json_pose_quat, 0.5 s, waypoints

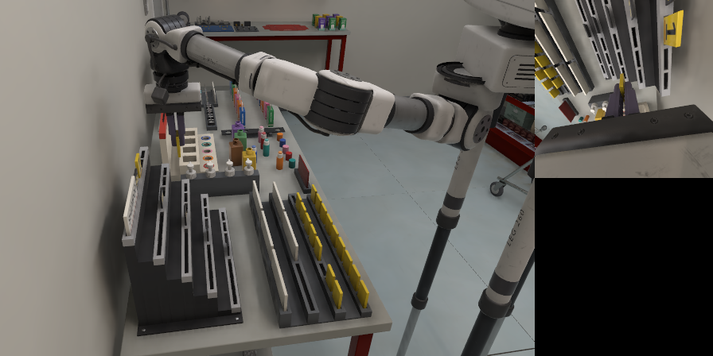R 836 20 259, -1 -2 -100, 98 22 -1, 5. Base. Camera 610 822 656, 3 -86 -52, -100 -5 3
{"arm": {"position": [0.836, 0.020, 0.259], "rotation": [0.004, 0.624, 0.781, -0.009], "gripper": 0.005}, "base": [0.000, 0.000, 0.000]}

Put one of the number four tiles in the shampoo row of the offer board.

{"arm": {"position": [0.911, 0.058, 0.269], "rotation": [0.005, 0.624, 0.781, -0.003], "gripper": 0.000}}
